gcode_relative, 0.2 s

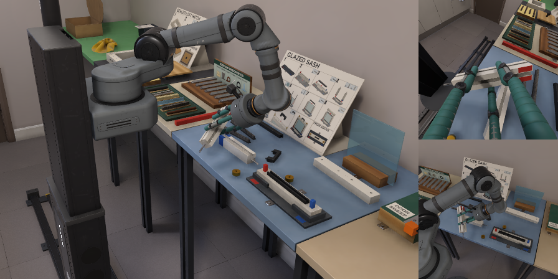R 410 44 112, -26 78 -57, 41 63 66, 51. Base. Camera -295 -1159 769, 44 77 -45, 87 -49 1

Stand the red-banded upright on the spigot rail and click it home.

G91 G1 X3.5 Y-21.6 Z11.8 A9.3 B8.5 C-8.0 S42.3
